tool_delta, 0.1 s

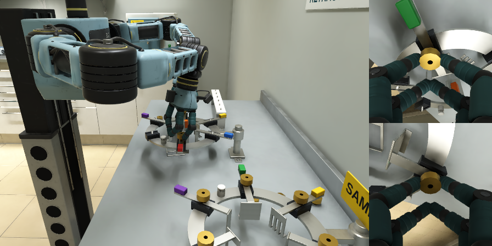R -24 318 675, -21 97 -12, 45 -1 -89, 18, tips 18 -17 130, 19 17 131, -19 4 126, -19 -5 126. L -10 317 887, -11 97 -22, 90 1 -43, 18, tips 18 16 129, 19 -17 130, -19 -5 126, -19 4 126. Base. Camera 452, 0 39 92, 100 0 0

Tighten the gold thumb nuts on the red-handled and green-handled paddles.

R502491499515499560485t500533480i500454463m500467471r500532471 L503491500518500571485t500469481i498547462m500533472r500468472 B500500500
